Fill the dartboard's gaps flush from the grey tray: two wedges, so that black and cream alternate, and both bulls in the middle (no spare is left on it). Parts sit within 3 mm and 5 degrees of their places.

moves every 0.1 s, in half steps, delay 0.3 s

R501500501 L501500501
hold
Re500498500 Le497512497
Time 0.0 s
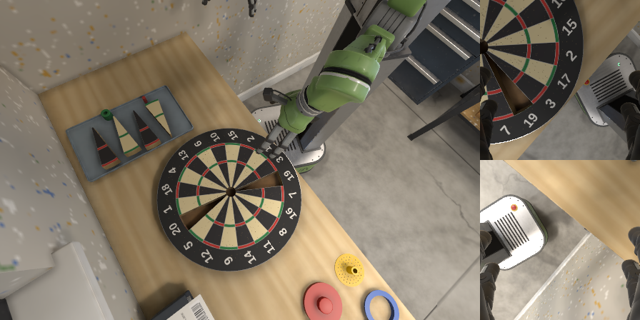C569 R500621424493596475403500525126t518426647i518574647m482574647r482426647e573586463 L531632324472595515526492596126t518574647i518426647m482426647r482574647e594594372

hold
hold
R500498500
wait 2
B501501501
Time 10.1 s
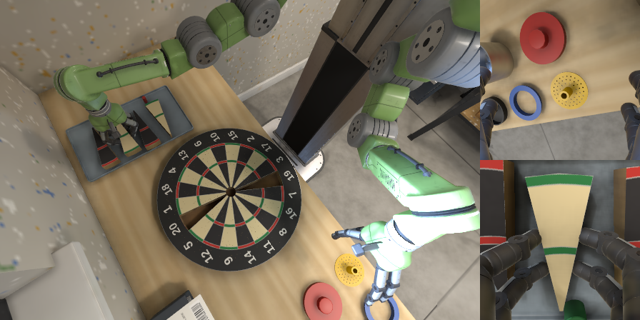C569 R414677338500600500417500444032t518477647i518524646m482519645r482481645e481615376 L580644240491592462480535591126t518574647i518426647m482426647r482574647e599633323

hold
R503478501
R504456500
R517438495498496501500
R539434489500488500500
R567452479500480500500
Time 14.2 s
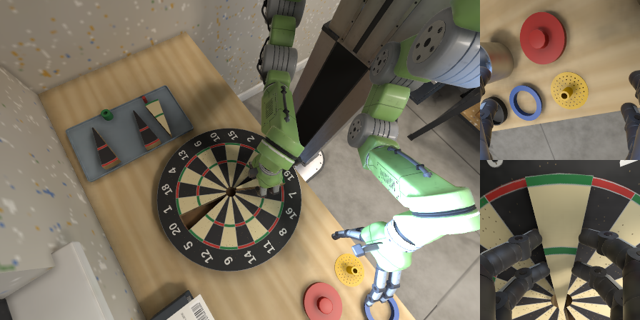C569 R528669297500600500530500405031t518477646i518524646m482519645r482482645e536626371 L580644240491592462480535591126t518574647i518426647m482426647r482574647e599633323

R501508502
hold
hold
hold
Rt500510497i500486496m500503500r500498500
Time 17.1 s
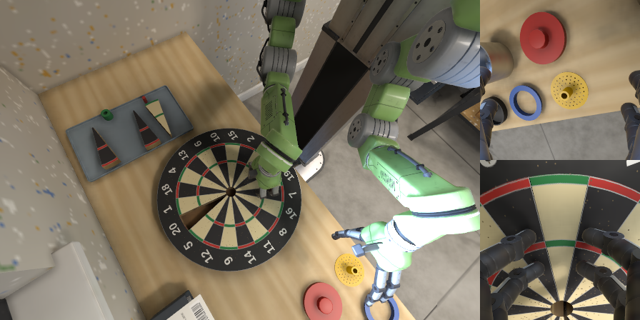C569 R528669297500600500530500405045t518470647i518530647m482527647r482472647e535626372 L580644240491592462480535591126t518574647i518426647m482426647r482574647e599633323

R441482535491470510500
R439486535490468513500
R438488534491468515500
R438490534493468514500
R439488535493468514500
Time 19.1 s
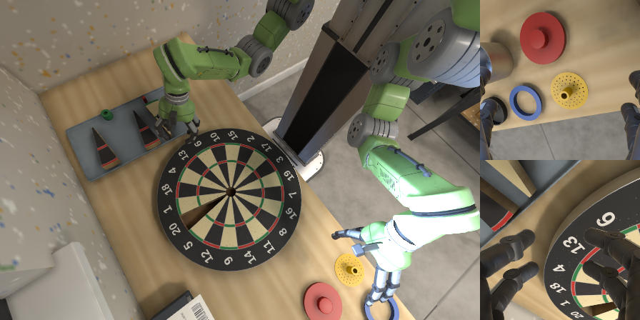C569 R460660332487597481599512498046t518469647i518531647m482531646r482469646e516636388 L580644240491592462480535591126t518574647i518426647m482426647r482574647e599633323

R435508532514468498500
R435508532513468499500
R438508534512468497500
R442510532511470496500
R447508528511472496500
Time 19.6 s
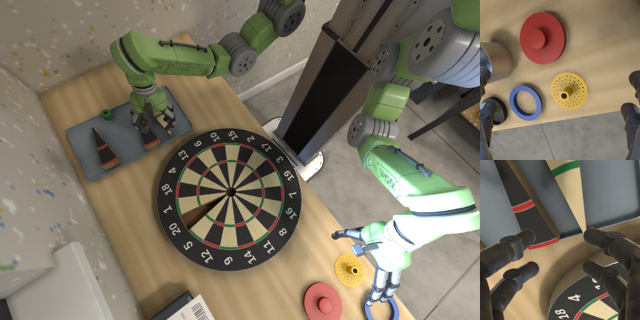C569 R441662341494599490595509531046t518469647i518531647m482531646r482469646e502632385 L580644240491592462480535591126t518574647i518426647m482426647r482574647e599633323

R459506521510478498500
R474502515506486500500
R490500508
R499498503501498502500
hold
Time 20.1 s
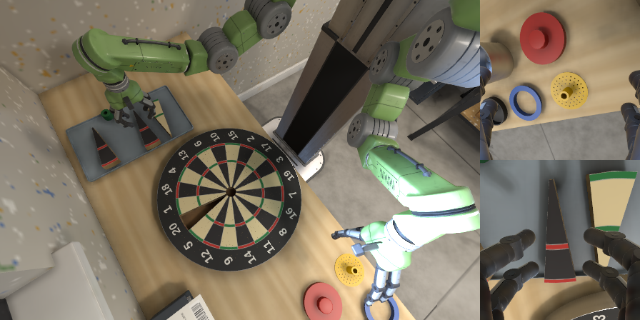C569 R427665349500600499584500554046t518469647i518531647m482531646r482469646e491628383 L580643240491592462480535591126t518574647i518426647m482426647r482574647e599633323

hold
R508512493
R513526484
R515538479
R513544480
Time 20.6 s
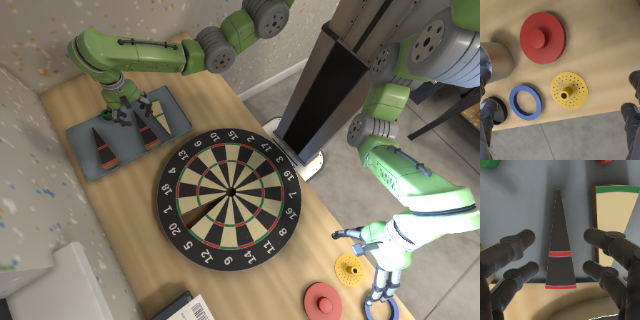C569 R426665349500600500583500556046t518469647i518531647m482531646r482469646e491628383 L580643240491592462480535591126t518574647i518426647m482426647r482574647e599633323

R510540487
R505530496
R503516501
hold
hold
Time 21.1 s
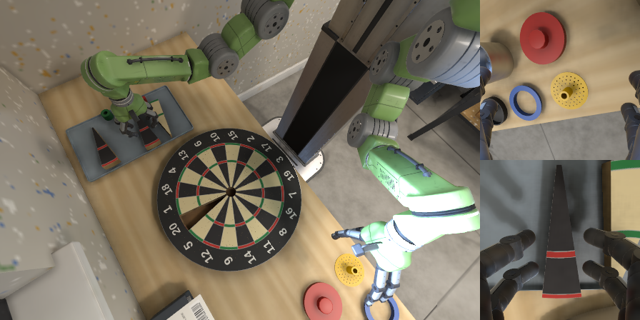C569 R429676344500600500583500556046t518469647i518531647m482531646r482469646e494633382 L580644240491592462480535591126t518574647i518426647m482426647r482574647e599633323

hold
Rt500506500i500495500m500495500r500505500
Rt500511500i500489500m500489500r500511500
Rt500512500i500488500m500488500r500512500
Ri500489500m500488500r500511500
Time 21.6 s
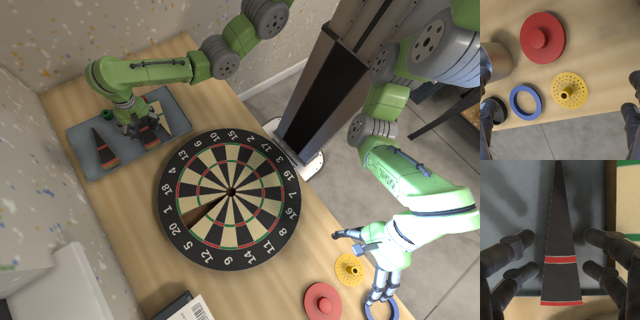C569 R429677344500600500583500556044t518471647i518530647m482530647r482470646e494633382 L580644240491592462480535591126t518574647i518426647m482426647r482574647e599633323

Rt500505500i500495500m500501500r500499500
Rt500501499i500498499m500496498r500504498
Rt500505498i500494497m500490496r500510496
Rt500508497i500489496m500485496r500516496
Rr500515496
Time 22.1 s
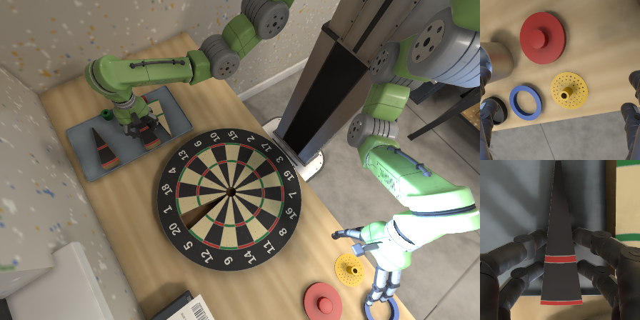C569 R429677344500600500583500556022t518482647i518519647m482525647r482476647e494633382 L580644240491592462480535591126t518574647i518426647m482426647r482574647e599633323

Rm500486496r500514496
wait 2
R501478502
R502454499
R513438488500508500500
R524436475499518498500
R536454460499526498500
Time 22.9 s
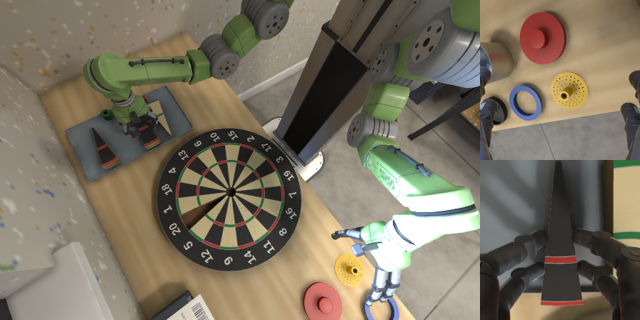C569 R429673344499600500583501556020t518483646i518518646m482524647r482477647e494631382 L580644240491592462480535591126t518574647i518426647m482426647r482574647e599633323

R546480449500534500500
R550492443500538500500
R550492443499538498500
R549494444499538498500
R548494444500538500500
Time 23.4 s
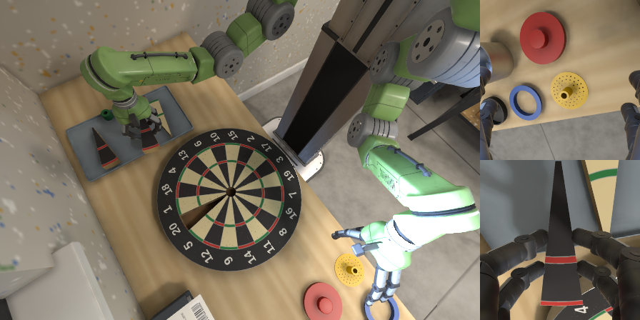C569 R439663332499600500595501532020t518483646i518518646m482524647r482477647e497626377 L580644240491592462480535591126t518574647i518426647m482426647r482574647e599633323

R549494446500538500500
R549494446499538498500
R548496444497538499500
R548496444498536501500
R549496446500536500500
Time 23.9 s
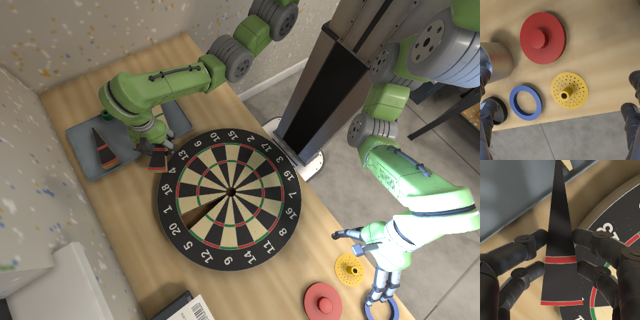C569 R452662317500600501600500495020t518483646i518518646m482524647r482477647e503622370 L580644240491592462480535591126t518574647i518426647m482426647r482574647e599633323

R551496445497538499500
R548496444497538499500
R549498446500538500500
R549498446500538500500
R549500446498538501500
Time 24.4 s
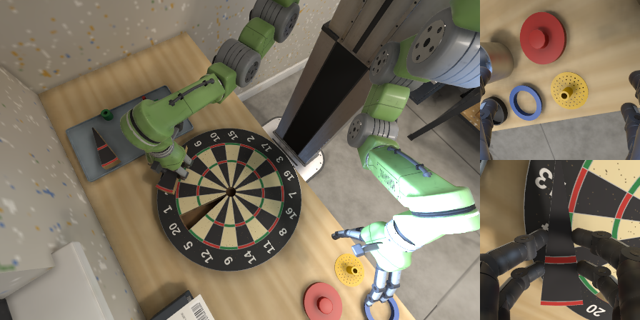C569 R465661300500600500592500460020t518483646i518518646m482524647r482477647e508618362 L580644240491592462480535591126t518574647i518426647m482426647r482574647e599633323

R548498444498536501500
R549500446498536501500
R548500448497536499500e515464468 Le499502498
R541504453497534499500
R528518467498522501500
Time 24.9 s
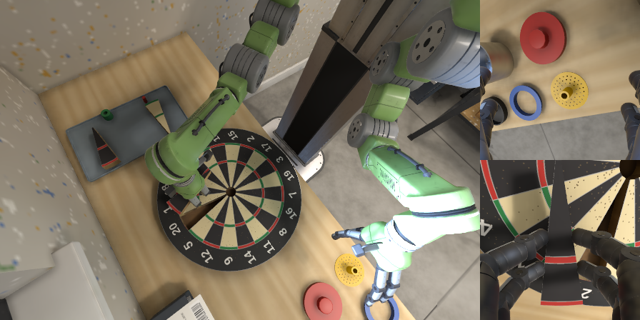C569 R479662284499600501572501430020t518483646i518518646m482524647r482477647e512612353 L580644240491592462480535591126t518574647i518426647m482426647r482574647e599633323

R516530485498510501500
R506520498
hold
R500498504498500501500
hold
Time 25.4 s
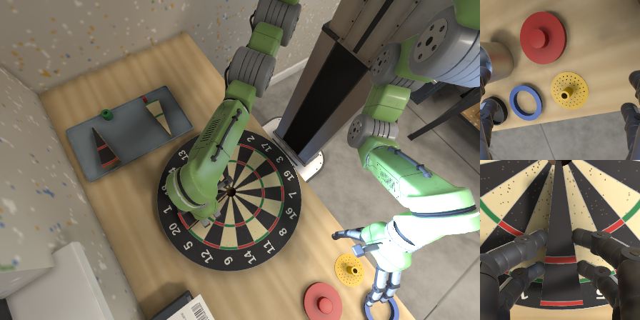C569 R485667276499600500558501418020t518483646i518518646m482524647r482477647e515609348 L580644240491592462480535591126t518574647i518426647m482426647r482574647e599633323

hold
R501500502
R501504502
R501506502
R501506502
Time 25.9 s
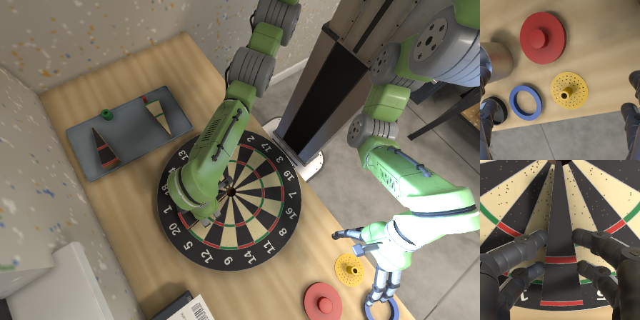C569 R485667276499600500558500418020t518483646i518518646m482524647r482477647e515609348 L580644240491592462480535591126t518574647i518426647m482426647r482574647e599633323

R501508504
R500512504498502501500
R499514503
R501512502
R501506502
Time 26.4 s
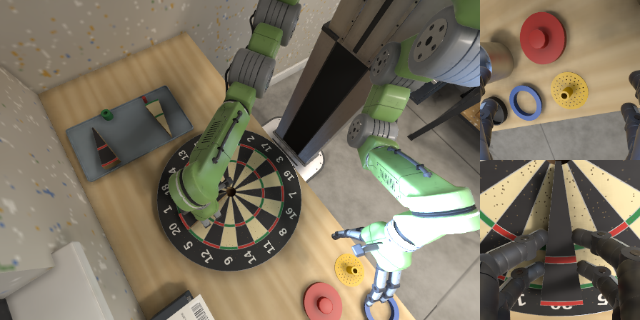C569 R485670276499600500557500418020t518483646i518518646m482524647r482477647e515610348 L580644240491592462480535591126t518574647i518426647m482426647r482574647e599633323

hold
hold
hold
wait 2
R500498504
hold
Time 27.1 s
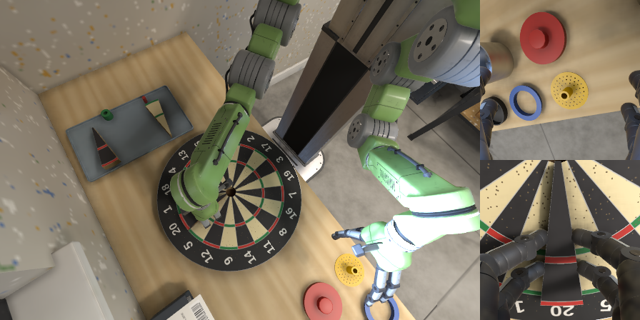C569 R485672276499600499557500418020t518483646i518518646m482524647r482477647e515611348 L580644240491592462480535591126t518574647i518426647m482426647r482574647e599633323

hold
Rt500496500i500502500m500503500r500497500
Rt500497499
hold
Rt500496500i500502500m500503500r500497500
Rt500494501i500503500m500503500
Rt500493501i500503500r500497500
Rt500494501i500503501
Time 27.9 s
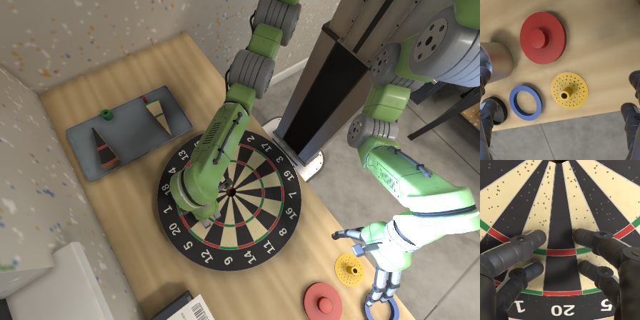C569 R485672276499600499557500418026t518479646i518520646m482527647r482474647e515611349 L580644240491592462480535591126t518574647i518426647m482426647r482574647e599633323

Rt500494500i500504500
Rt500494500
Rt500495500i500503500
Ri500504500
Ri500504500
